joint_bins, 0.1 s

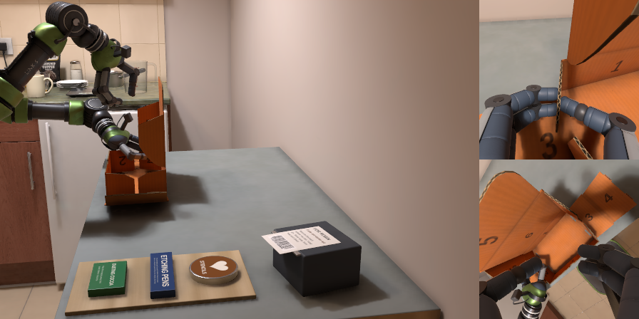R joints -26 -4 139 10 -82 154, 445 -43 243, 32 1 -95, -61 -76 -22, 43, tips 0 -30 129, 12 31 132, -12 31 132. L joints 10 -18 102 66 -72 20, 494 142 41, 82 -26 -51, -32 -94 -4, 0, tips 0 7 128, 12 -8 130, -12 -7 131. Torso joints 658. Base. Camera 523 -1341 444, 15 95 -27, 99 -16 0

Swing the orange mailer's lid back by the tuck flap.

129 142 122 123 121 137 77 128 128 128 128 128 128 128 128 128 128 128 128 128 128 128 0 128 128 128 128 128 128 128 128 128 128 128 128 128
